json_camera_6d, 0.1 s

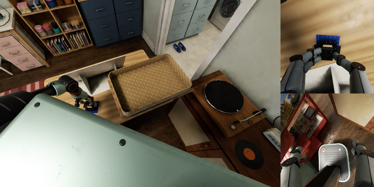R 207 445 787, -14 -12 98, 86 49 18, 126, tips 0 -75 146, 12 74 147, -12 74 147. L -364 63 800, 1 48 88, -100 3 -1, 26, tips 0 21 145, 12 -22 146, -12 -22 146. Base. Camera 1669, 0 -47 -88
{"right": {"position": [0.207, 0.445, 0.787], "rotation": [0.500, -0.865, -0.034, 0.855, 0.487, 0.177], "gripper": 0.126, "thumb": [0.000, -0.075, 0.146], "index": [0.012, 0.074, 0.147], "middle": [-0.012, 0.074, 0.147]}, "left": {"position": [-0.364, 0.063, 0.800], "rotation": [0.031, 0.876, -0.481, -0.999, 0.031, -0.007], "gripper": 0.026, "thumb": [0.000, 0.021, 0.145], "index": [0.012, -0.022, 0.146], "middle": [-0.012, -0.022, 0.146]}, "base": [0.000, 0.000, 0.000]}

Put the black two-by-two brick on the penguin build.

{"right": {"position": [0.207, 0.445, 0.787], "rotation": [0.500, -0.865, -0.034, 0.855, 0.487, 0.177], "gripper": 0.126, "thumb": [0.000, -0.075, 0.146], "index": [0.012, 0.074, 0.147], "middle": [-0.012, 0.074, 0.147]}, "left": {"position": [-0.365, 0.063, 0.801], "rotation": [0.031, 0.876, -0.482, -1.000, 0.028, -0.014], "gripper": 0.011, "thumb": [0.000, 0.000, 0.136], "index": [0.012, -0.004, 0.140], "middle": [-0.012, -0.004, 0.140]}, "base": [0.000, 0.000, 0.000]}
